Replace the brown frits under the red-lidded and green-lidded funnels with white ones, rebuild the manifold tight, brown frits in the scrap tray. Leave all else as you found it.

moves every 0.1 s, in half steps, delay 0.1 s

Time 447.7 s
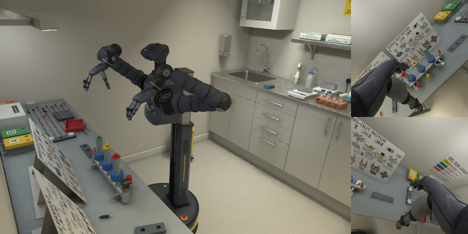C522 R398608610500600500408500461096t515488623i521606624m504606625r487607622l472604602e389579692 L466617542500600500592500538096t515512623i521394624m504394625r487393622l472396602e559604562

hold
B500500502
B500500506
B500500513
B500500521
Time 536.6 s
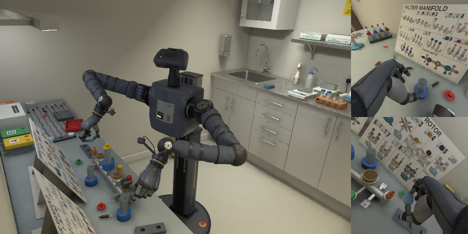C522 R393669574499600498427498432018t516524606i517570608m506543568r490541561l478540555e374607660 L467670468445584499498500600031t515485624i515421626m507457574r490460566l479461559e571646509

R431500591501506498500
R431500591500504500500
R434500590502504501500
R434500590502506501500
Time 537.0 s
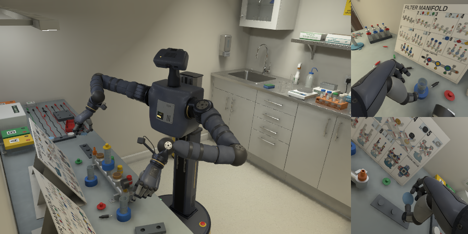C522 R378669594499600498424498435018t516524606i517570608m506543568r490541561l478540555e379618688 L467670468445584499498500600031t515485624i515421626m507457574r490460566l479461559e571646509

R432500589500506500500
R432500589500506500500
R432504589e560556566
R432508589502504501500e557556553
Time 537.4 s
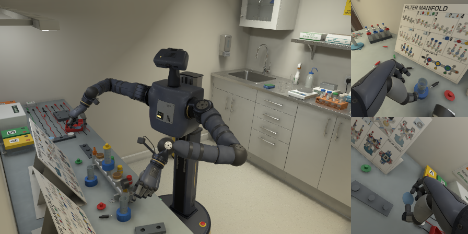C522 R363669613499600498422498438018t516524606i517570608m506543568r490541561l478540555e391630708 L467670468445584499498500600031t515485624i515421626m507457574r490460566l479461559e571646509

R433518587502506501500e553548542
R437528586502506501500e551536538
R444542573500504500500e543528529
R454554561500504500500e533522519
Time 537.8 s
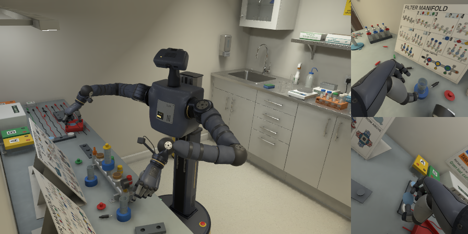C522 R349674632499600499419498441018t516524606i517570608m506543568r490541561l478540555e403641718 L467670468445584499498500600031t515485624i515421626m507457574r490460566l479461559e571646509

R473554537
R489544517
R498524503
hold
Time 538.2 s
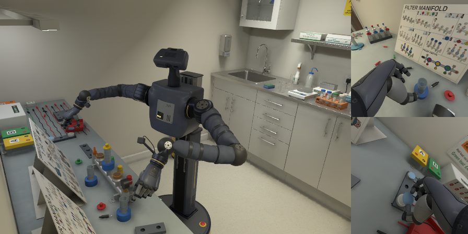C522 R344685639499600499419499442018t516524606i517570608m506543568r490541561l478540555e408644721 L467670468445584499498500600031t515485624i515421626m507457574r490460566l479461559e571646509

hold
R494512498
R490524497
R491530498
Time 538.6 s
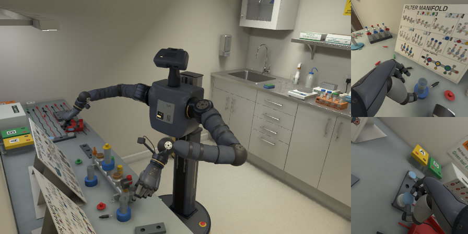C522 R343687639499600499419498442018t516524606i517570608m506543568r490541561l478540555e408643721 L467670468445584499498500600032t515485624i515421626m507457574r490460566l479461559e571646509

R498530499e496482502
R500522500e496486499
R500512500t500502499i500498499
R500504500t500501500i500499500
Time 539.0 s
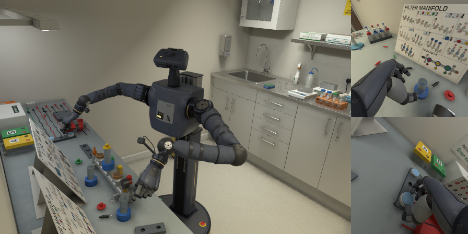C522 R343692639499600499419498442018t516524606i517570608m506543568r490541561l478540555e407641721 L467670468445584499498500600031t515485624i515421626m507457574r490460566l479461559e571646509

R500502500500498500500t500499500i500501500
Rt500497500i500502500
R500500500500500500500t500496500i500504500
Rt499493501i499507500m500500503r500500502l500500502
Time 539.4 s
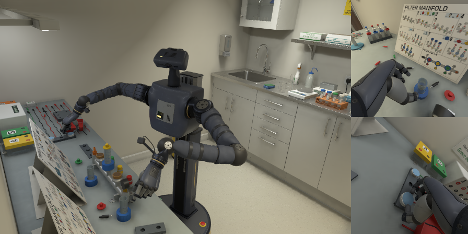C522 R343693638499600499419498441021t516522606i517571608m506543568r490541561l478540555e407641721 L467670468445584499498500600031t515485624i515421626m507457574r490460566l479461559e571646509

R502498501m500500504l501499503
R502486501m500500504r500500502
R500474500t500499500m500500503r500500502l501499502
R500464500r500500502
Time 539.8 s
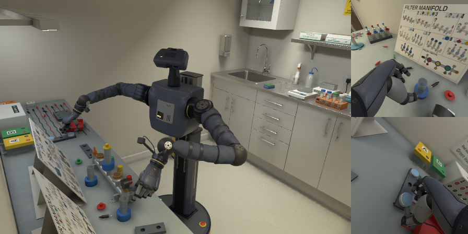C522 R343691639499600499419498441030t516516607i516578608m506543573r490541563l479539558e407641721 L467670468445584499498500600031t515485624i515421626m507457574r490460566l479461559e571646509

R501458498l500500501
R501462498r500499501
R500470500r500499501
R500484500
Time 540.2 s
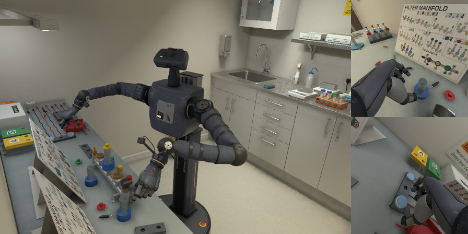C522 R343683638499600499419498441030t516516607i516578608m506543574r490541565l479539559e407640721 L467670468445584499498500600031t515485624i515421626m507457574r490460566l479461559e571646509

R500494500
hold
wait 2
Rt501499503i499503505
Rt502492512i498512514
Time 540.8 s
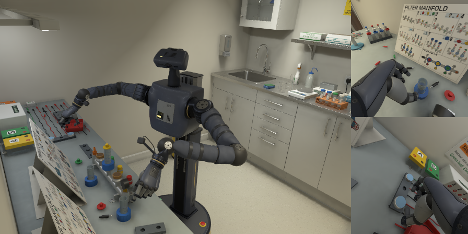C522 R343681639499600499419498441030t516516607i516578608m506543574r490540566l479539559e407640721 L467670468445584499498500600031t515485624i515421626m507457574r490460566l479461559e571646509

Rt501482516i499521515
Rt498476511i501522508
Rt499482504
Rt499491500
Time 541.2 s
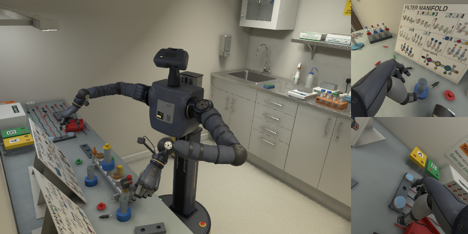C522 R343681639499600499419498441065t516494624i515603624m506543574r490540566l479539559e407640721 L467670468445584499498500600031t515485624i515421626m507457574r490460566l479461559e571646509

Rt499497499
hold
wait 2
R512496484500498500500t500508502i500488502e494502495
R527492466t500515502i500482502e486502489
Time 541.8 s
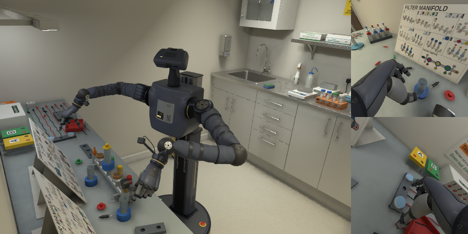C522 R343681639499600499419498441072t515488623i515605624m506543574r490540566l479539559e407640721 L467670468445584499498500600031t515485624i515421626m507457574r490460566l479461559e571646509

R544486441500496500500i500485501e475492483
R558482424500496500500i499489500e463482473
R567480415500496500500i499490500
R571480411500496500500i500496500
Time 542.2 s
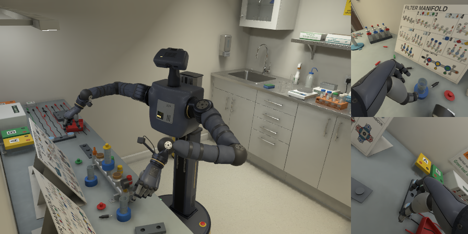C522 R352679627499600499420498439047t515503626i515586626m506543574r490540566l479539559e402638717 L467670468445584499498500600032t515485624i515421626m507457574r490460566l479461559e571646509

R572480409500494500500t500502498i501496500
R572480409500494500500t500507499i500498500
R572478409500496500500t500509500i500498500
R571478408500496500500t500501500i500497500
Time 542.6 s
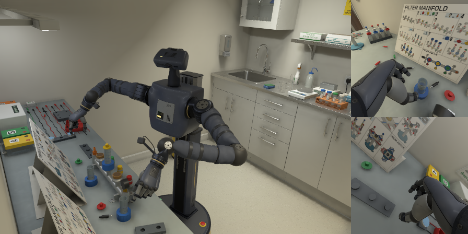C522 R367674608498600499423498437040t515507625i515580626m506543574r490540566l479539559e389628705 L467670468445584499498500600032t515485624i515421626m507457574r490460566l479461559e571646509

R571480408498494499500t500504500i500493499m500500499r500500499l500500499
R572480409i500501500m500500501r500500501l501500500e457434384
R572480409500496500500i500503500m500500501r500500501
R572476409500494500500t500502500l500500501
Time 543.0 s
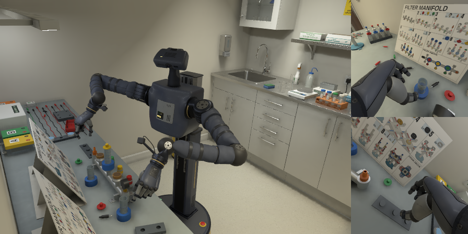C522 R383670588499600499425498434032t515513625i515575625m506543574r490540565l479539559e377616682 L467670468445584499498500600032t515485624i515421626m507457574r490460566l479461559e571646509

R573478408
R572480409500496500500
R572480409500494500500e514458373
R571478411498494499500e525462382
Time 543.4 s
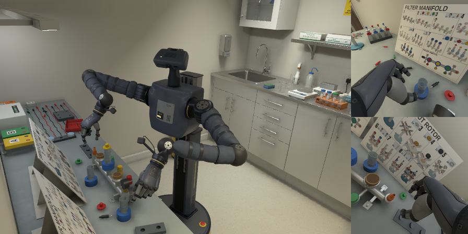C522 R398665568498600499427498432032t515514625i515579625m506543575r490540566l479539560e374604654 L467670468445584499498500600032t515485624i515421626m507457574r490460566l479461559e571646509

R566480417498496499500e529472396
R556488429500496500500e530484411
R535508456e519498441
R516524480e506508469
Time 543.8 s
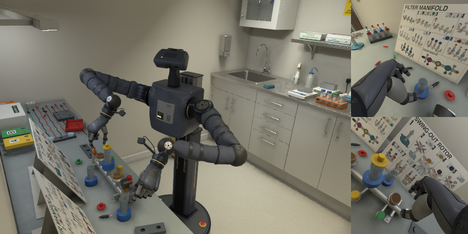C522 R412662550499600499429499429032t515514625i515579625m506543575r490540566l479539560e380598630 L467670468445584499498500600031t515485624i515421626m507457574r490460566l479461559e571646509

R504520495
hold
R499500502
hold
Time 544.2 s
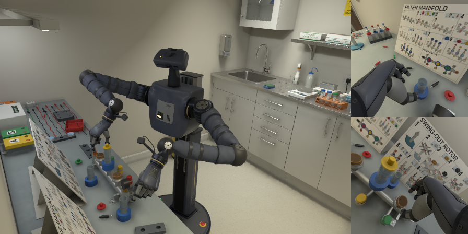C522 R414665547499600499430499429032t515514625i515579625m506543575r490540566l479539560e381599626 L467670468445584499498500600031t515485624i515421626m507457574r490460566l479461559e571646509

R500502500
R497518500
R496534499t500501500
R497540498t500505500i500495500m500500499r500500499l500500499
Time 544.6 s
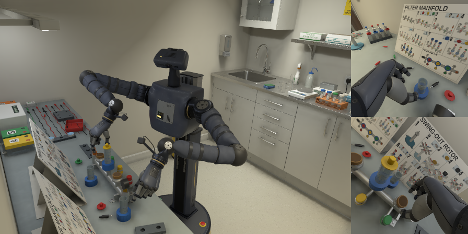C522 R414667547499600499430498429032t515514625i515579625m506543575r490540566l479539560e381600626 L467670468445584499498500600031t515485624i515421626m507457574r490460566l479461559e571646509

R497536498t500504500i500497500m500500499
R498522499500498500500t500506500i500490500m500501500
Rt500505500i500495500m500500501l501500500
Rt500505500i500495500r500500501
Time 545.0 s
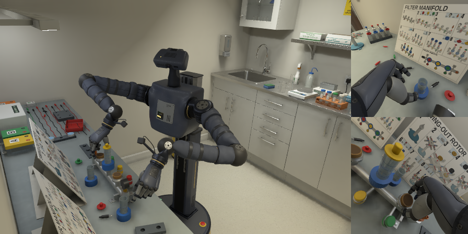C522 R414674547499600499430499428025t515519625i515574625m506543574r490540566l478539559e380604624 L467670468445584499498500600031t515485624i515421626m507457574r490460566l479461559e571646509

Rt500502499
Rt500507498i501492498m500500498r500500499l500500499
Rt500508498i501490498m500500497r500500497l500500497
Rt501510498i501489497m500500497
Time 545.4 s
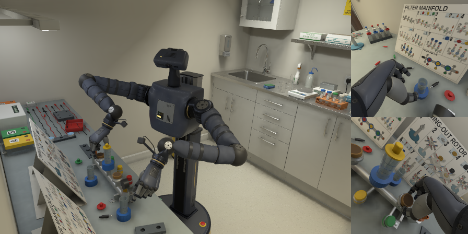C522 R414674547499600499430499428021t515521624i515571625m506543574r490540566l479539559e380604625 L467670468445584499498500600031t515485624i515421626m507457574r490460566l479461559e571646509

Rt501511498i501488498m500500497r500500497l501500497
Rt501512498m500500497r500500497
R500498500t501513497i502487497m500500497r500500497l500501498
R500494500t501513498m500500497r500500497l500500498
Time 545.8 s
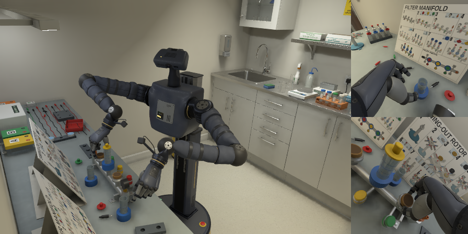C522 R414674547499600499430498428020t515522624i515570625m506543570r490540562l479539555e380604625 L467670468445584499498500600031t515485624i515421626m507457574r490460566l479461559e571646509

R500488500
R499480502m500500497r500501497l500501498
R500472503
R499464504500502500500i501488497m500500497
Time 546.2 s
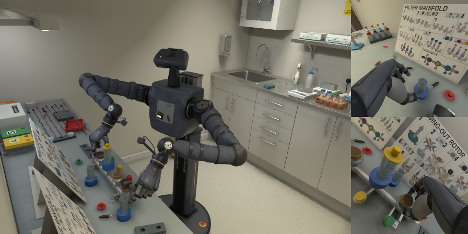C522 R413671547499600499430499428020t515521624i516569625m506543566r491540559l479540553e380603625 L467670468445584499498500600031t515485624i515421626m507457574r490460566l479461559e571646509

R493464512500504500500m500501498r499501499l500501499
R483470528500506500500
R468482554500512500500
R455492579500516500500m500501499r500501499
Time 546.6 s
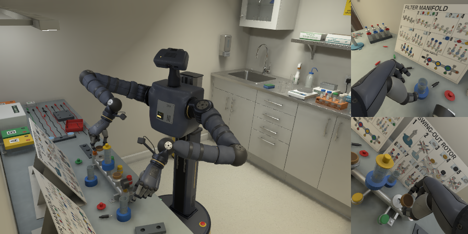C522 R412664550499600499428498430021t515521624i515569625m506544563r490541557l478542552e380600630 L467670468445584499498500600031t515485624i515421626m507457574r490460566l479461559e571646509

R447498593500520500500e478506595
R444500596500522500500e483510602
R445500595500522500500e489518604
R445500592501522498500e495526606
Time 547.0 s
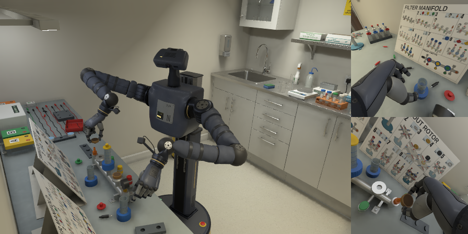C522 R401663568499600499419498441021t515521624i515569625m506545563r490542556l478542551e376601649 L467670468445584499498500600031t515485624i515421626m507457574r490460566l479461559e571646509

R445500592501520498500e501532611
R445502595503520500500e508540609
R444500596502522501500e518546606
R444500593502522501500e525552607
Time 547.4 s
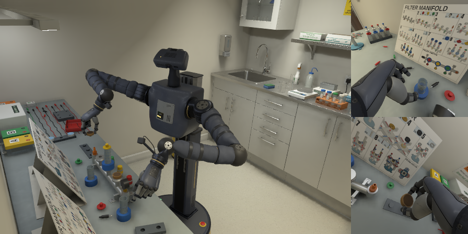C522 R389663589499600499411499454021t515521624i515569625m506545563r490542556l478542551e376608673 L467670468445584499498500600031t515485624i515421626m507457574r490460566l479461559e571646509

R445500592500522500500e535558604
R444500593500522500500
R445500595503522500500
R445500595503522500500
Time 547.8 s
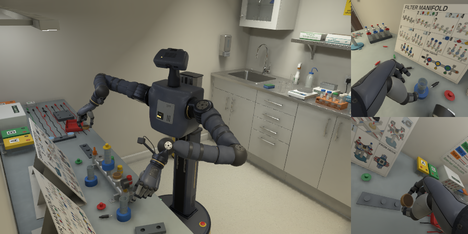C522 R377663609499600499405499470021t515521624i515569625m506545563r490542556l478542551e383621696 L467670468445584499498500600031t515485624i515421626m507457574r490460566l479461559e571646509

R445500595502522501500
R445500595500522500500
R444498593500522500500
R444500593502522501500e553550537
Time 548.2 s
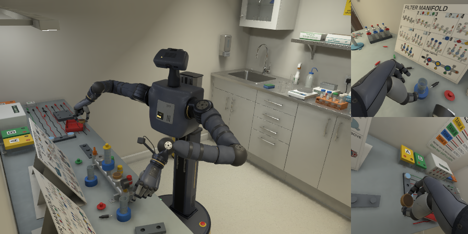C522 R365663630500600499401500486021t515521624i515569625m506545563r490542556l478542551e396636712 L467670468445584499498500600031t515485624i515421626m507457574r490460566l479461559e571646509

R444500593502522501500e549550529
R445502592500520500500
R447506593500520500500
R447510593502522501500e536522519
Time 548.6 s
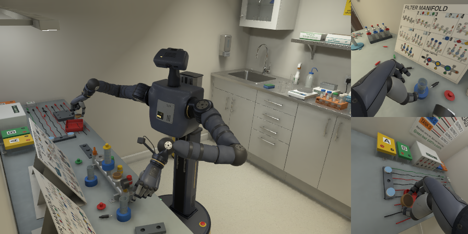C522 R353663650500600499400500502021t515521624i515569625m506545563r490542556l478542551e407646719 L467670468445584499498500600031t515485624i515421626m507457574r490460566l479461559e571646509

R445518592502522501500e531524512
R448528589502520501500e530518511
R452540580500518500500e527512511
R461544569500516500500e523508510
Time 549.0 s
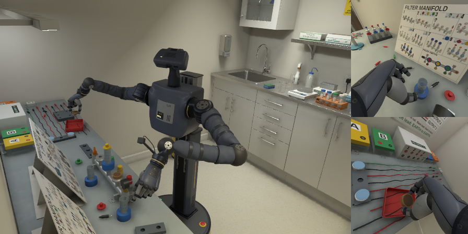C522 R341667670500600500401500517021t515521624i515569625m506545563r490542556l478542551e414650723 L467670468445584499498500600031t515485624i515421626m507457574r490460566l479461559e571646509

R475544541502510501500e518510506
R489538517e513508503
R498522503
hold
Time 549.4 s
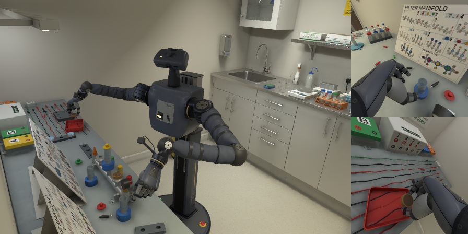C522 R335677680500600500403500525021t515521624i515569625m506545563r490542556l478542551e418652724 L467670468445584499498500600031t515485624i515421626m507457574r490460566l479461559e571646509

hold
hold
R500514500
R498528499
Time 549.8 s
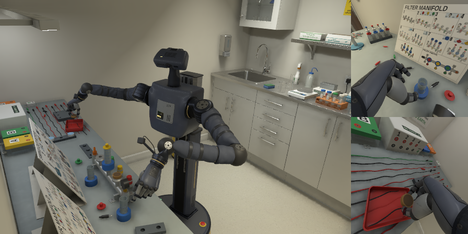C522 R335678680500600500403500525021t515521624i515569625m506545563r490542556l478542551e419652724 L467670468445584499498500600031t515485624i515421626m507457574r490460566l479461559e571646509

R497536500e507510501
R498536499
R500536500
R500534500
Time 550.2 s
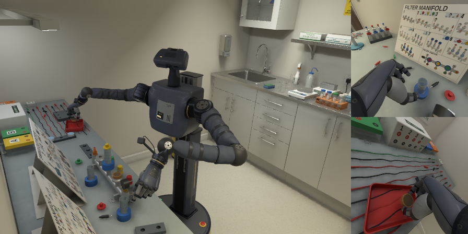C522 R335686680500600500403500525021t515521624i515569625m506545563r490542556l478542551e420653725 L467670468445584499498500600031t515485624i515421626m507457574r490460566l479461559e571646509

R500528500
R500522500t501510498i501491498e504510498
Rt500504500i500497500e503506500
R500502500500498500500t500499500i500501500
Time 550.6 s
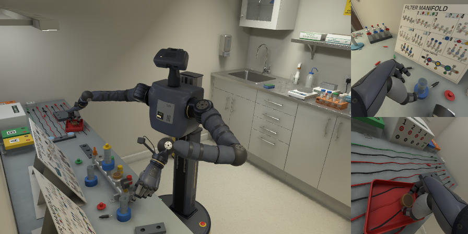C522 R335691680500600500403500525021t515521624i515570625m506545563r490542556l478542551e421654725 L467670468445584499498500600031t515485624i515421626m507457574r490460566l479461559e571646509

Rt500498500i500502500
R500500500t500497500i500503500
Rt500496500i500504500
Ri500504500m500499505r500500503l500499501
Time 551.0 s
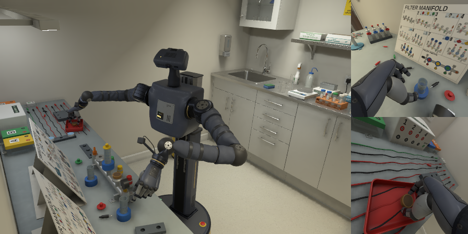C522 R335691680500600500403500524026t515518625i515573625m506545563r490542556l478542551e421654725 L467670468445584499498500600031t515485624i515421626m507457574r490460566l479461559e571646509

Ri500503500m500498507r500499504l501498505
R500494500m500498507r500498507l500499504
R501476498t500501500m500500506l500499503
R502460491500496500500t500499500i500502500m500500504r500499505l500500502e491494498
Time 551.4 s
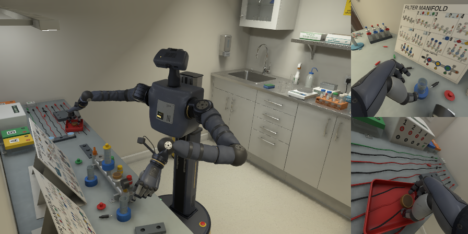C522 R335690680500600500403500524029t515516625i515576625m506543570r490540562l478540555e421654725 L467670468445584499498500600031t515485624i515421626m507457574r490460566l479461559e571646509

R507456472500484500500m500501503r500500502e490496497
R511462447500470500500r500500502l500500502e487496494
R517474417500452500500m500500501e481488495
R521482397499438502500e476486491
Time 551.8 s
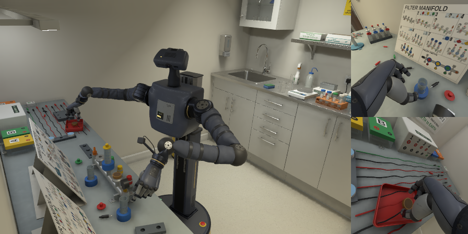C522 R336682672500600500400500508031t515515625i515578625m506544574r490540566l478540558e419653724 L467670468445584499498500600031t515485624i515421626m507457574r490460566l479461559e571646509

R524488389499434502500l501500501e472484490
R524488389499434502500e464484484
R522492395500438500500e458480482
R518498410497446500500l500499501
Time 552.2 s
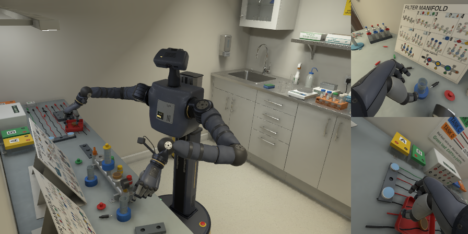C522 R341679648499600500408499460031t515515625i515578625m506543574r490540566l479540559e413649722 L467670468445584499498500600031t515485624i515421626m507457574r490460566l479461559e571646509

R511516445497466500500
R506526477498486499500
R502518494
hold
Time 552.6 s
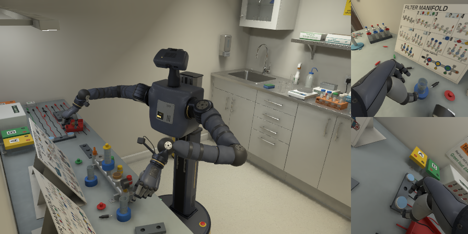C522 R344682638499600499419499442031t515515625i515578625m506543574r490540566l478539560e407645719 L467670468445584499498500600031t515485624i515421626m507457574r490460566l479461559e571646509

R500500500499500502500
hold
hold
R499516502
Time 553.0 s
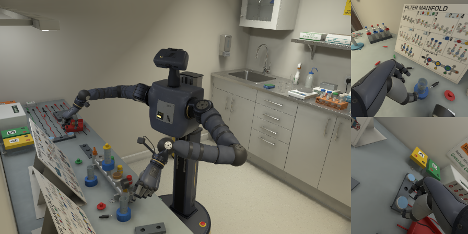C522 R344683637498600499419498442031t515515625i515578625m506543574r490540566l478539560e407645720 L467670468445584499498500600031t515485624i515421626m507457574r490460566l479461559e571646509

R499534502t500501500i500499500e502482507
R502540501t501506499i501494499m500500499r500500499l501501499e501472508
R502534501t500504500i500496500m499500500r500501500l501500500e498476503
R500520500t500505500i500495500m500500501
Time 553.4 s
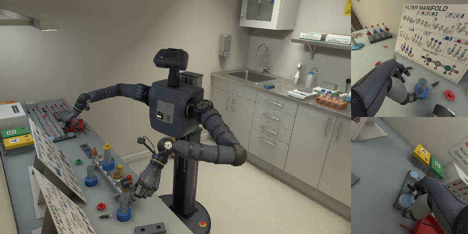C522 R344689638499600499419498442026t515518624i515575625m506543574r490540566l479539559e407642721 L467670468445584499498500600031t515485624i515421626m507457574r490460566l479461559e571646509

R500506500500498500500t500504500i500496500m500500501
R500500500t500504500i500495500
R500500500500502500500t500501500i500499500
Rt500506499i500494499m500500498r500500499l500501499
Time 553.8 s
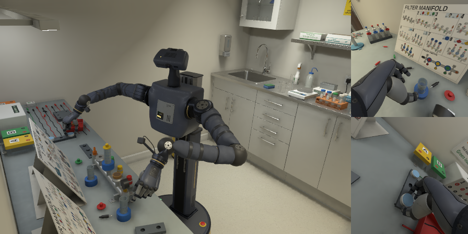C522 R343691638499600499419498441022t515521625i515572625m506543574r490541566l479539560e407641721 L467670468445584499498500600031t515485624i515421626m507457574r490460566l479461559e571646509

Rt501511498i501489498m500500497r500500497l500500497
Rt501512497i502488497m500500497
Rt501514497i502487497m500500497r500500497l501500497
Rm500500497r500500497
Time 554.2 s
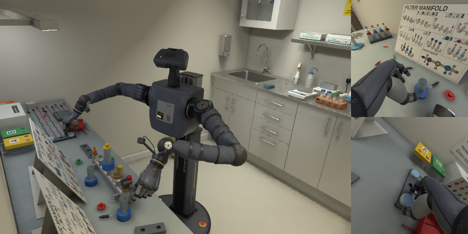C522 R343691638499600499419498442020t515522624i516571625m506543571r490541563l479539557e407641721 L467670468445584499498500600031t515485624i515421626m507457574r490460566l479461559e571646509

R500496500m500500497r500500497l501501498
R500492500m500500497r500500497l500500498
R500486500
R500480500m500500497r500500497l500500498
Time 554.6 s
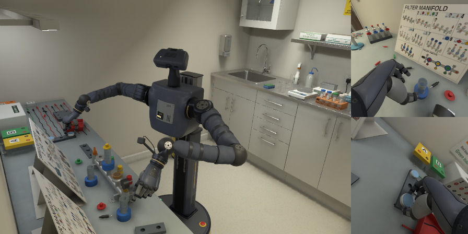C522 R343690638499600499419498442020t515522624i516571625m506543567r490540560l479539554e407641721 L467670468445584499498500600031t515485624i515421626m507457574r490460566l479461559e571646509

R500472500
R501464498m500500497r499501498l500501498
R505458497
R509452489e492502494
